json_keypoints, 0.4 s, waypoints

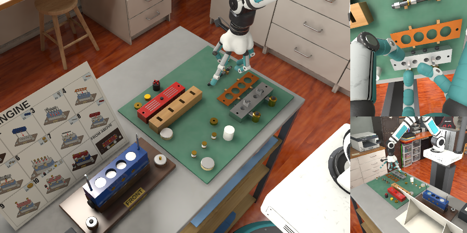R 570 -130 149, 0 0 -100, -87 -50 0, 29, tips 0 -22 132, 112 -37 129, 13 18 132, -13 18 133, -113 -37 129. Base. Camera 43 588 951, 47 -41 -78, -65 -76 1
{"arm": {"points": [569.8, -129.7, 268.6, 591.1, -117.6, 148.6, 548.8, -141.8, 148.6], "thumb": [0.0, -22.4, 132.5], "index": [112.2, -36.6, 129.3], "middle": [13.3, 17.9, 132.4], "ring": [-13.2, 18.1, 132.8], "little": [-112.7, -36.6, 129.3]}, "base": [0.0, 0.0, 0.000]}

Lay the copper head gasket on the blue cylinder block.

{"arm": {"points": [574.6, -182.8, 199.8, 599.0, -180.9, 79.9, 551.4, -185.8, 79.7], "thumb": [0.0, -22.1, 133.1], "index": [112.5, -36.7, 129.0], "middle": [13.4, 18.0, 132.4], "ring": [-13.2, 18.3, 132.7], "little": [-113.2, -36.4, 128.8]}}
